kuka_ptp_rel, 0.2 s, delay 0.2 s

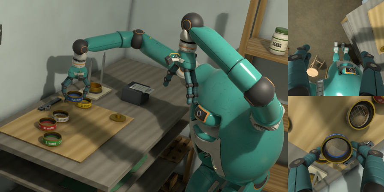R joints 71 101 -54 85 101 -83 17, 465 -549 899, 0 -1 -100, 98 -21 1, 69, tips 0 -43 146, 12 43 147, -12 44 147. L joints 140 60 -67 90 -57 115 -18, 423 121 1205, 0 0 -100, 0 -100 0, 126, tips 0 75 145, 12 -74 147, -12 -74 147. Torso joints 411. Base. Camera 1378 1222 1774, -55 -74 -39, -83 53 15

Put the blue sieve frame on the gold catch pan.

R: PTP_REL {A1 -0.27, A2 5.18, A3 0.79, A4 -1.26, A5 3.31, A6 -2.34, A7 -4.85}
R: GRIP(54.4)
